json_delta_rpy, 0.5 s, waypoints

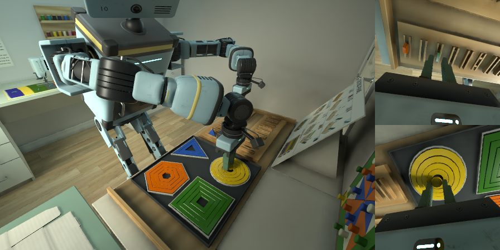R 610 -40 839, 2 0 -100, 2 -100 0, 24. L 462 333 869, 0 0 -100, -1 -100 0, 20. Base. Camera 790 -460 1253, -56 65 -51, 76 65 -1

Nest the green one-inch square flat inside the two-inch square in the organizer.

{"right": {"position": {"x": 1.5, "y": -2.0, "z": -6.2}, "grip": 0.16}, "left": {"position": {"x": 0.7, "y": -0.8, "z": -20.3}, "rotation": {"roll": 0.4, "pitch": -0.3, "yaw": 0.0}, "grip": 0.00}}
